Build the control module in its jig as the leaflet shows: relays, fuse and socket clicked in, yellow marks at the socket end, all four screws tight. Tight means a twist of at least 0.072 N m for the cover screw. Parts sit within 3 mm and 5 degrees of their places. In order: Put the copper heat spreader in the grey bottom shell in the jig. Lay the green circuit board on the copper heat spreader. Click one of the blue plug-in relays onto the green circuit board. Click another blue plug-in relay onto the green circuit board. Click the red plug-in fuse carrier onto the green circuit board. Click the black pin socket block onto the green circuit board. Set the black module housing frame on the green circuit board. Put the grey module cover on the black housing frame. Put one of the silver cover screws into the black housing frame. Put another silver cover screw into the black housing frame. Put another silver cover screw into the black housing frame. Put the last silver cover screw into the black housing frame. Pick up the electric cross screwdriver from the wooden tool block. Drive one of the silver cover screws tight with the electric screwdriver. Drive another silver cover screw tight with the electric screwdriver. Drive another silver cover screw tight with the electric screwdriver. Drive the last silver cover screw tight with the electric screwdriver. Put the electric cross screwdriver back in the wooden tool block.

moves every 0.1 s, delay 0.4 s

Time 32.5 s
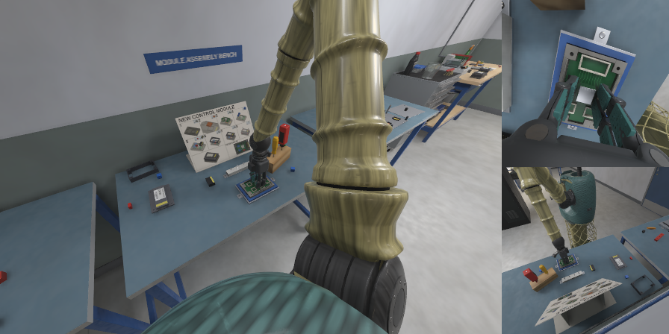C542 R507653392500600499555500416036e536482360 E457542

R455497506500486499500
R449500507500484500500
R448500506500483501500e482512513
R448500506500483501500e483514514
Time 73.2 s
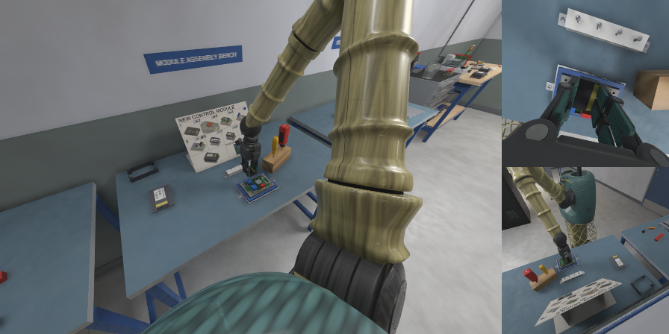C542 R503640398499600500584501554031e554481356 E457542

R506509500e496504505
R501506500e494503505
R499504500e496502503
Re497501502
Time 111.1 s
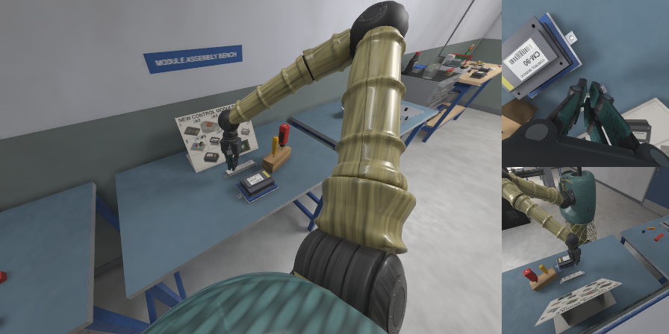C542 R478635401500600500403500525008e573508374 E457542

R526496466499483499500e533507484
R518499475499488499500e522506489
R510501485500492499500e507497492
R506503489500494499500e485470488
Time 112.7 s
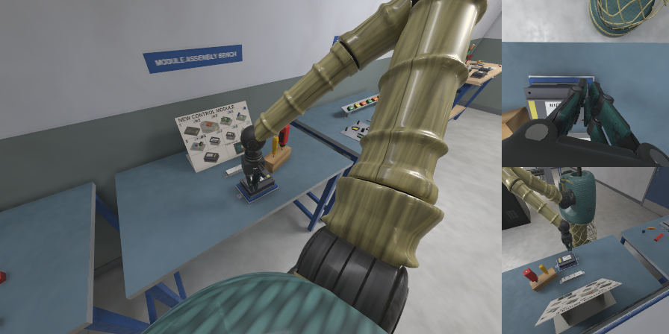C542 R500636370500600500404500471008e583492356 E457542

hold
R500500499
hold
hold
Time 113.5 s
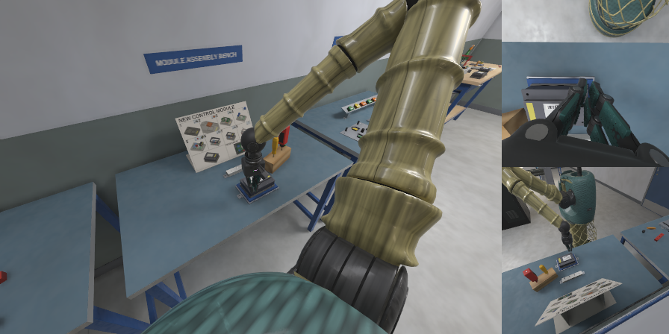C542 R500637370500600500404500471008e582492357 E457542

R500505499
R500505500
R500503500
hold
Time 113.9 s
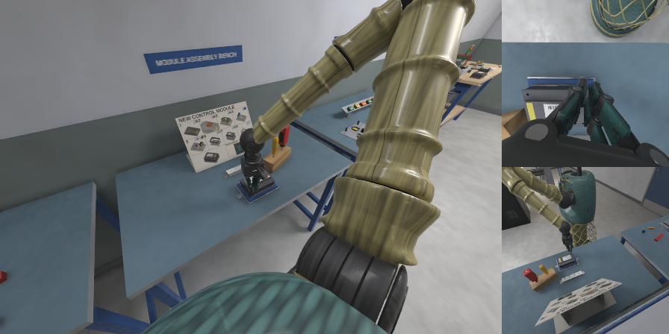C542 R500638370502600500404502471008e580492358 E457542

R499500499
hold
R500501500
R500507500
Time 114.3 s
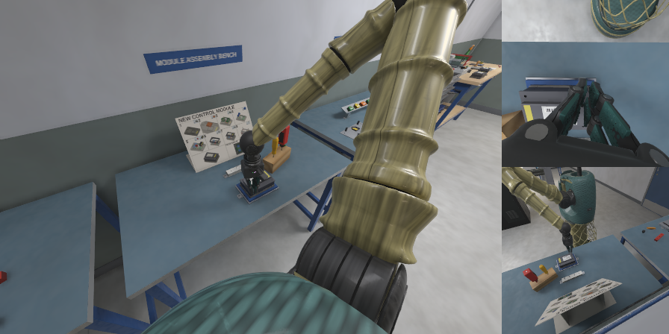C542 R501640370502600500404502471008e579493359 E457542

R500514499
R499514499e491506509
R500510499e495505506
R500505499e497503503
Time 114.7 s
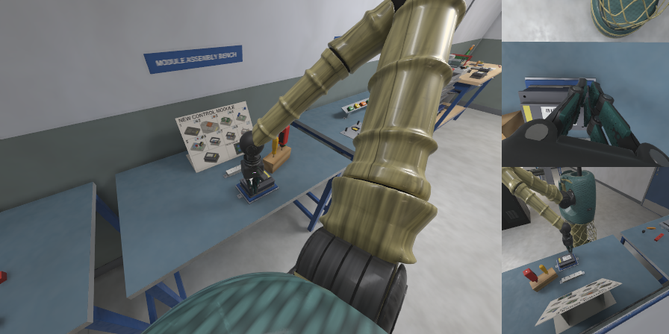C542 R501641370502600500404502471008e578493359 E457542

Re498501502
R500502499500500499500
hold
R500502499500500499510
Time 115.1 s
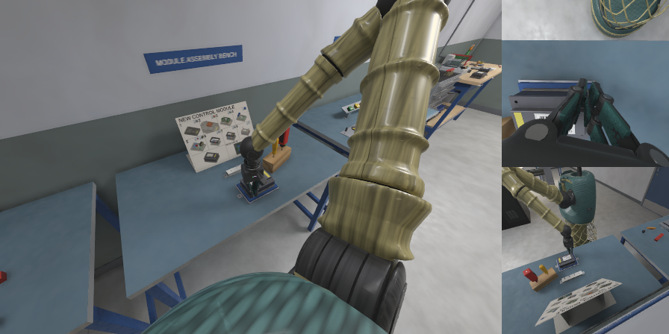C542 R500646370502600500404502471008e575495363 E457542

R500500499
R500499499
R500499500
hold
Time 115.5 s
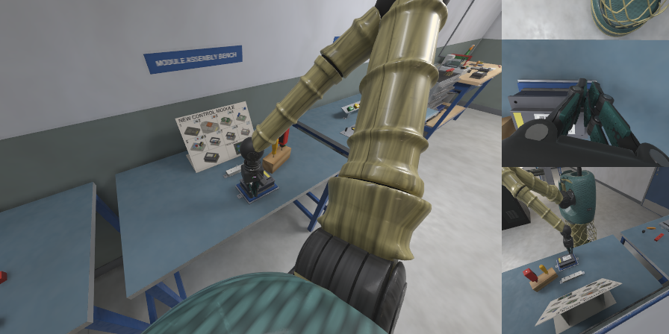C542 R500646370502600501404502471008e574495363 E457542

hold
R500500499
hold
hold
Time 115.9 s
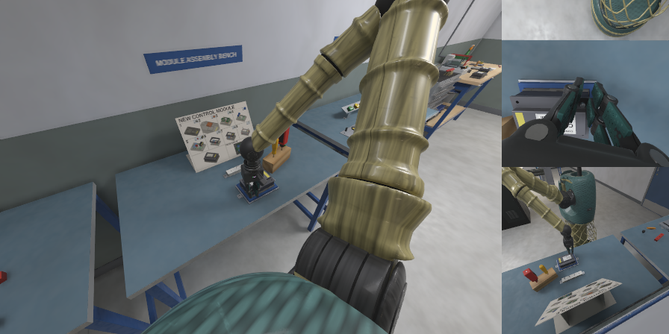C542 R500646370502600501404502471018e574494363 E457542

R500489500
R499479502e515494488
R495476510500499500500
R491480522500498500506
R487486535499498500500
R484492542499498501500e502514512
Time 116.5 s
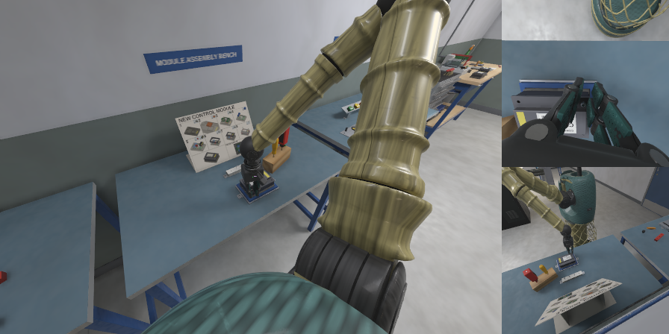C542 R501643370503600500404503471018e578493360 E457542

R483500544500497501500e496519518
R484508544501497501500e488519521
R483514543501497501500e484520522
R483516541500497501500e483521522
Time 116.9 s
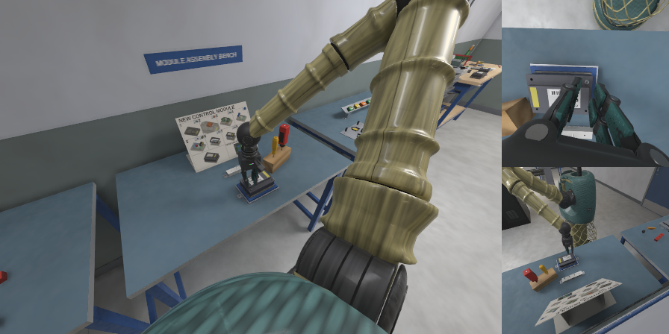C542 R497635380502600500405502468024e580494360 E457542

R486516537500498501500e484520519
R488514532501498501500e486517516
R490511525
R491508519501498501500
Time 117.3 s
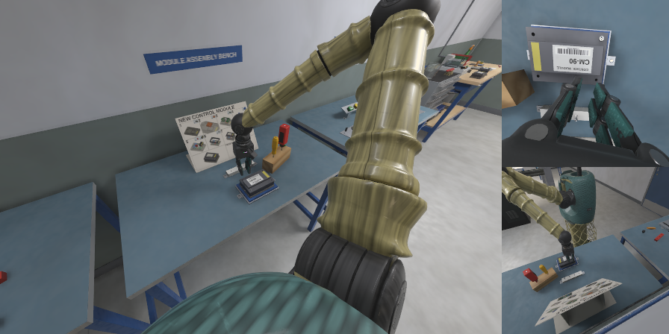C542 R489638399501600500407501464024e575503369 E457542

R494505511
R497503506
hold
R499499500
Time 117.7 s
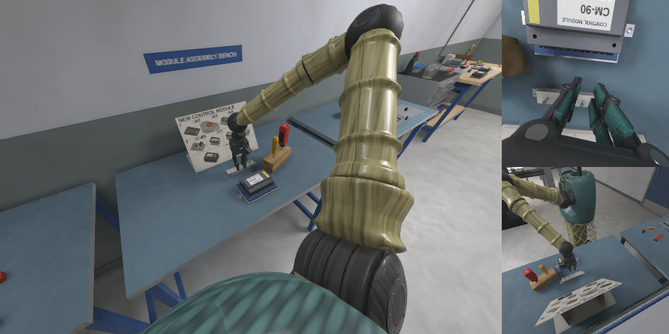C542 R484644414501600499408500461024e569510376 E457542

hold
hold
R501500500
hold
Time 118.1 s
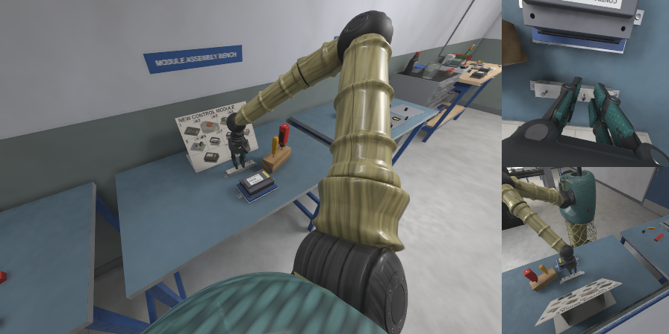C542 R482646417500600499408500460024e567512378 E457542

R500501499
R499507499
R498514499
R498514500
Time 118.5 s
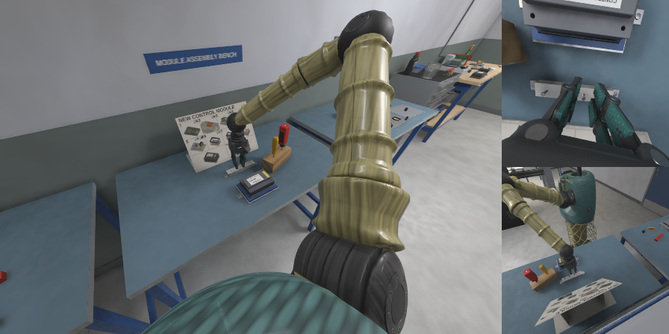C542 R482646418500600500408500460024e567512378 E457542

R499510500
hold
R500500499501500500500
R500499499501500500476
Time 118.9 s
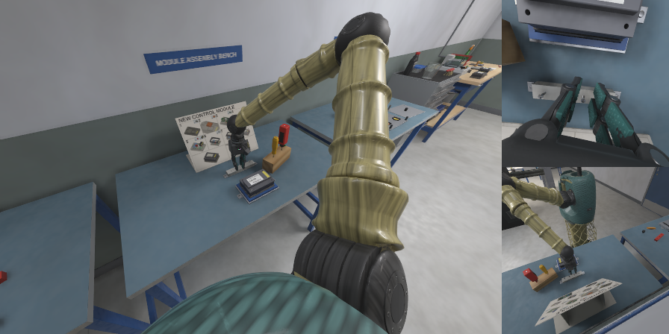C542 R482649418500600500408500460024e565513379 E457542

R499500499
hold
hold
hold
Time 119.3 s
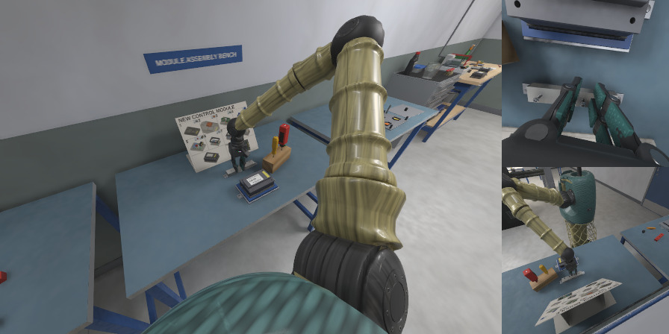C542 R482652418500600500408500460024e564514380 E457542

hold
R500489499
R501479499e510495494
R502475498
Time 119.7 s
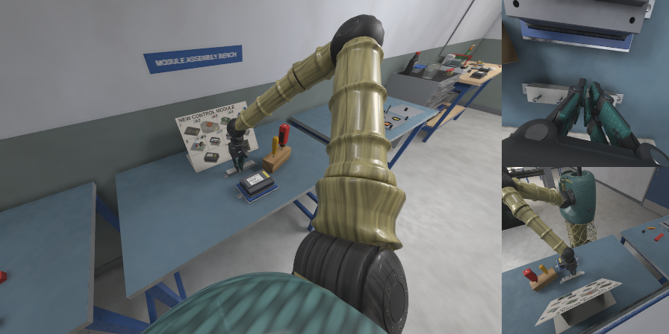C542 R482652417500600500408500460008e563514380 E457542

R504477496
R514478489499499500500
R527480481499498499500
R535480475500497499500
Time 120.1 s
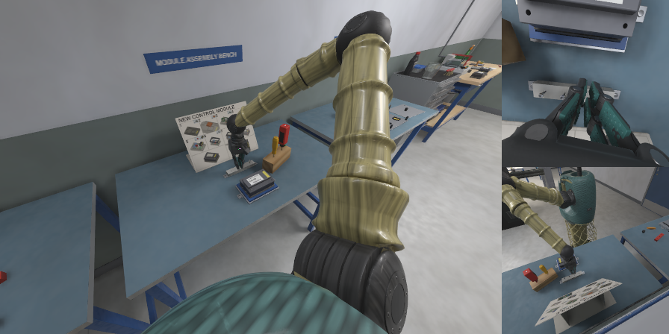C542 R482645417500600501408500460008e567511377 E457542

R538480472500496500500e530476469
R540481471500496499500e514459461
R541481471500497498500e508456458
R536486474499498499500e502462463
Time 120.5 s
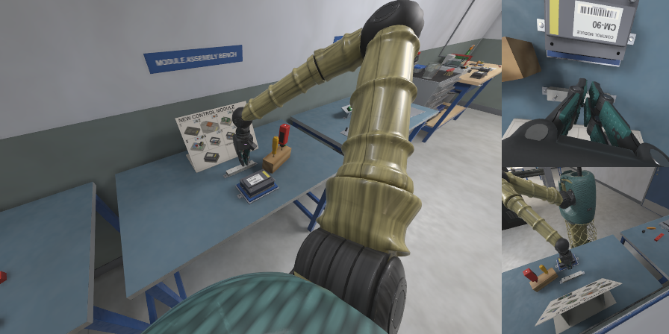C542 R491637411500600500409500458008e576508372 E457542

R529492480499498499500e479457468
R525496484e460453470
R524496484500498499500e457458471
R528498480e463466473
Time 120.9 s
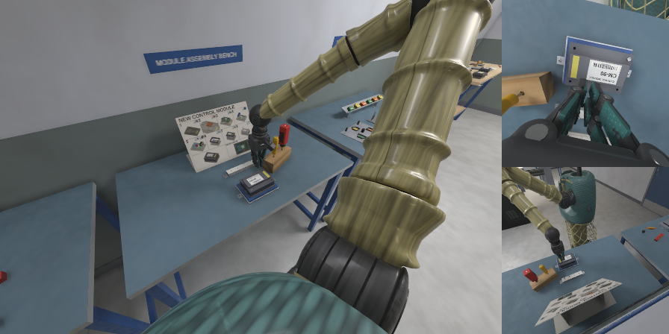C542 R509629399499600501411499454008e587494356 E457542

R529504479500498499500e470477480
R518515488e477493500
R505524498e483505516
R499521501e488508517
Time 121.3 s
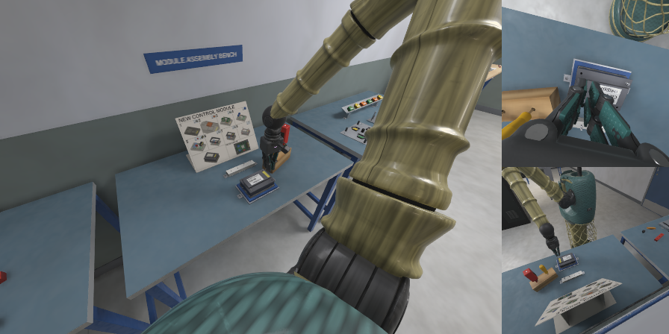C542 R522627390500600500413500451008e571472339 E457542

R499512500e493505510
R500504498e496502505
R500502498e498501503
R499502500e498501502
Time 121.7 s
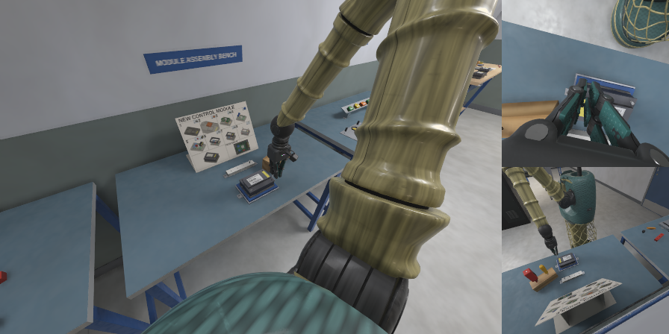C542 R527635387500600500413500450008e564471340 E457542

Re499501501
R500500500
hold
R500500499
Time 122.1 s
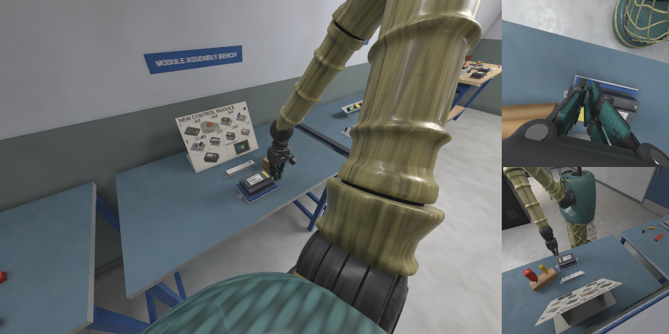C542 R527637387500600500413500450008e562473344 E457542

hold
hold
hold
R500499499
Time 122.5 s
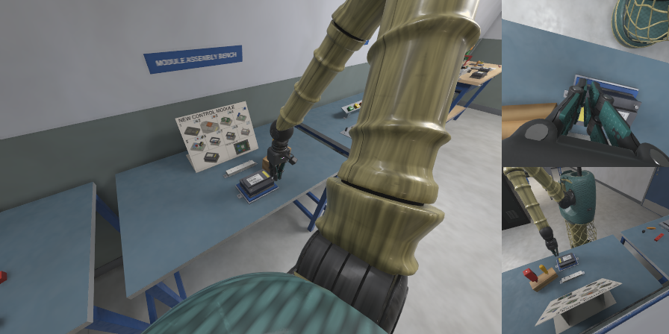C542 R527637387500600500413500450008e561473344 E457542

hold
hold
R500499499
hold
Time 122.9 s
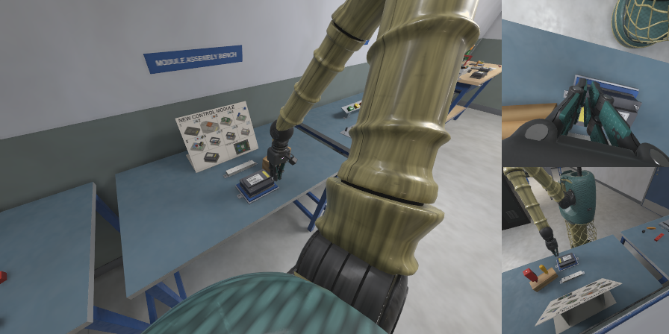C542 R527637387500600500413500450008e561473344 E457542

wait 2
R498500499501500499500
R497501498
R497502499501500499500
R499503500
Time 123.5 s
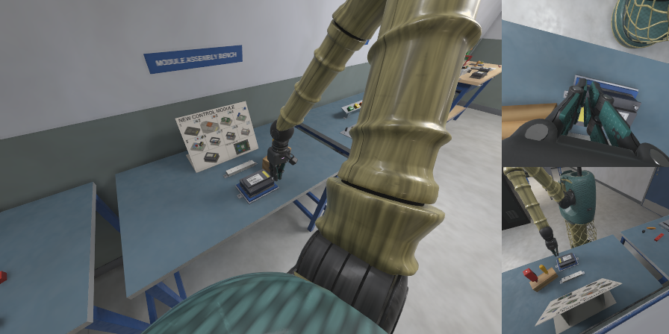C542 R527637387500600500413500450008e561473344 E457542

R500504500
R500505500
hold
R499501499
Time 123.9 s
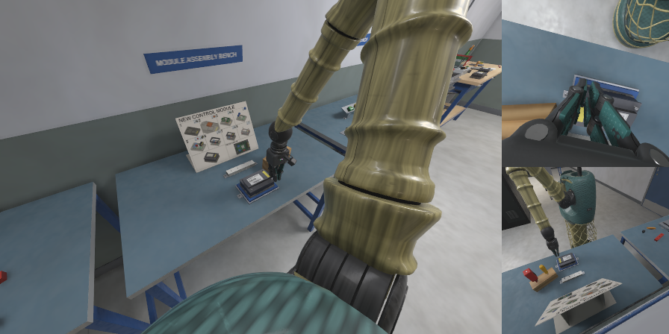C542 R526638387502600501413502450008e557472345 E457542

R499500499
hold
hold
hold
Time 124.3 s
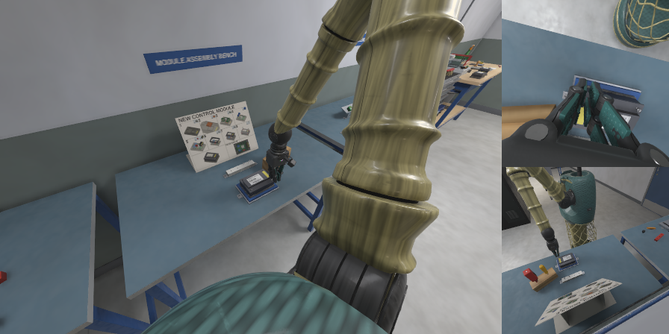C542 R526640387502600501413502450008e556473346 E457542

R500507499
R500515499
R500515500e495509513
R500510500e501508509
R500505499e501504504
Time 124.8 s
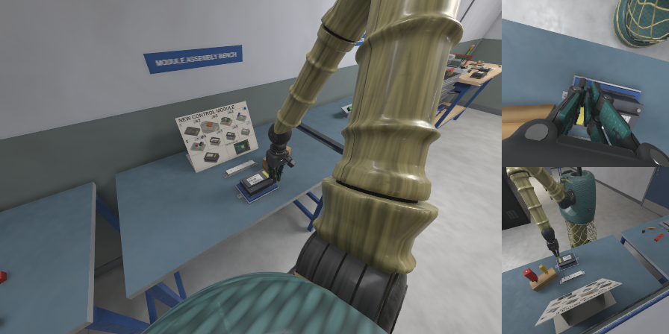C542 R526641387502600501413502450008e555473347 E457542

Re500501501
hold
hold
R499499498501499499510
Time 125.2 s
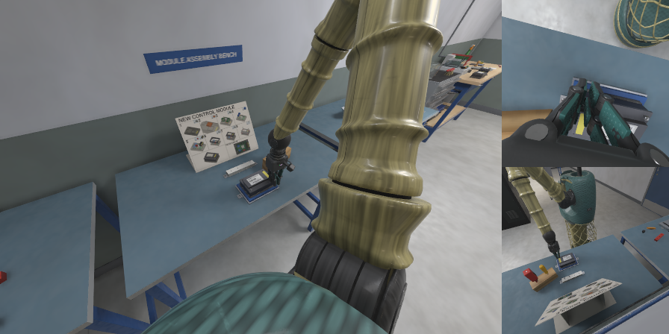C542 R526646387502600501413502450008e553476351 E457542

R499499499500499499509
R499498499500500500500
hold
R501500499
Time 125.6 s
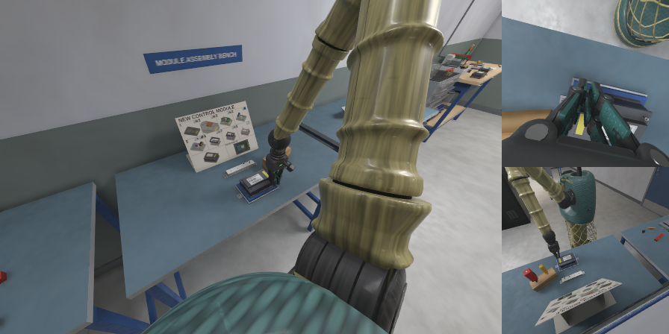C542 R526646387502600502414502450008e553476351 E457542

hold
hold
hold
R500488500
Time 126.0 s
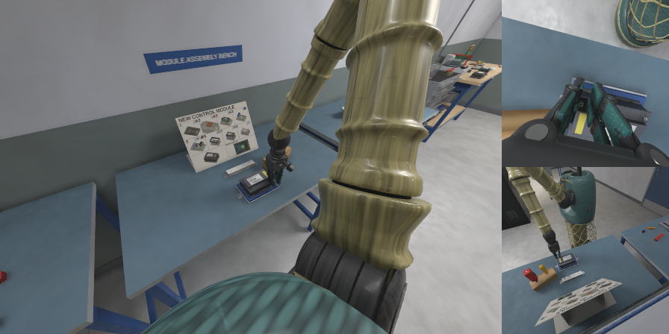C542 R526646387502600502414502450017e553476351 E457542

R498477501500501500500
R494477504500505500500
R489483508500510500507
R485490513499515500500
R483493516499518501500
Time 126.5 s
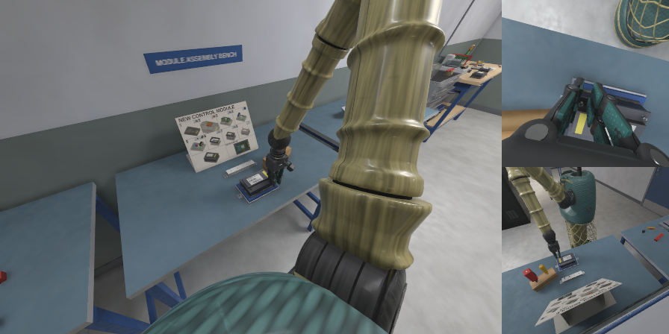C542 R526644386502600501414502450017e555475349 E457542

R483494516500518501500
R482495515500518500500
R481496515500518500500
R481498516500518501500
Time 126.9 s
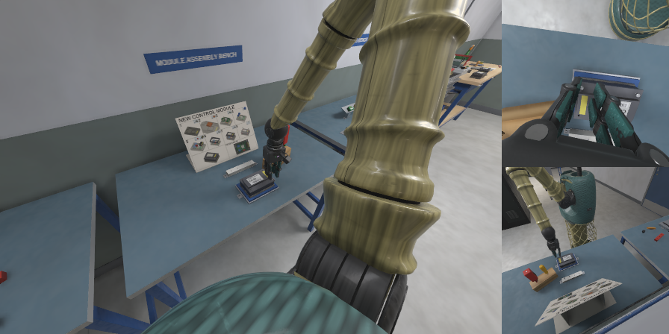C542 R522636390502600501407502463024e557472345 E457542

R482500515500517501500
R482502515501518501500
R481504516501518501500
R482506515500518500500
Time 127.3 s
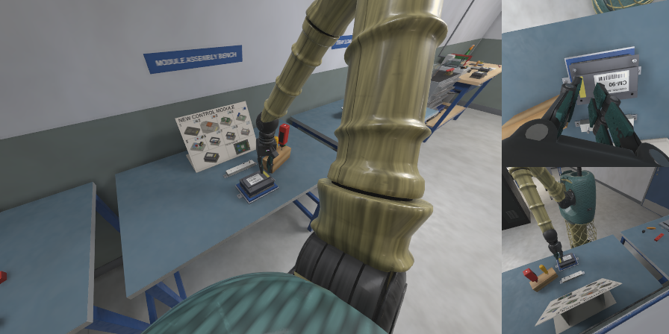C542 R514634398502600500400502490024e549473347 E457542

R483507515500518500500e472507509
R483508515501518501500e473508509
R483508515501518501500e477509509
R483508515500518501500e477510509
